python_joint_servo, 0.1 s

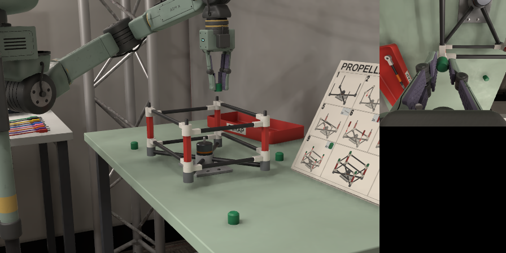R joints -18 110 73 87 -110 -107 27, 670 -254 199, 0 0 -100, -97 22 0, 20. Torso joints 578. Base. Camera -239 -1395 389, 57 80 -21, 81 -58 -3
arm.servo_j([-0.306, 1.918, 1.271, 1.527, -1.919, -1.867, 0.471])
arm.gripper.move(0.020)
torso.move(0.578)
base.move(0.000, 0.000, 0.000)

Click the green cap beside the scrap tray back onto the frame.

arm.servo_j([-0.328, 1.900, 1.273, 1.553, -1.907, -1.857, 0.473])
arm.gripper.move(0.000)
